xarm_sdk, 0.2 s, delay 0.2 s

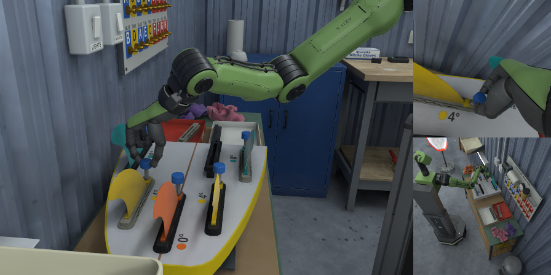R 533 -548 158, 0 0 -100, 20 -98 0, 11, tips 15 29 123, 15 66 125, 7 44 70, -10 41 63. Base. Camera 1046 -50 485, -77 -52 -36, -56 83 1
arm.set_servo_cartesian([533.5, -547.6, 157.6, 180.0, 0.1, 11.6])
arm.set_gripper_position(94)
arm.move_thumb(15.4, 29.4, 123.3)
arm.move_index(15.0, 65.9, 125.1)
arm.move_middle(7.0, 44.2, 69.7)
arm.move_ring(-10.0, 41.0, 62.7)
base.move(0.0, 0.0, 0.0)

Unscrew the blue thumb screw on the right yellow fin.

arm.set_servo_cartesian([533.5, -547.5, 157.9, 179.9, 0.1, 11.6])
arm.set_gripper_position(0)
arm.move_thumb(11.4, 41.0, 121.6)
arm.move_index(20.0, 54.7, 122.6)
arm.move_middle(6.9, 44.2, 69.4)
arm.move_ring(-9.9, 41.0, 62.8)
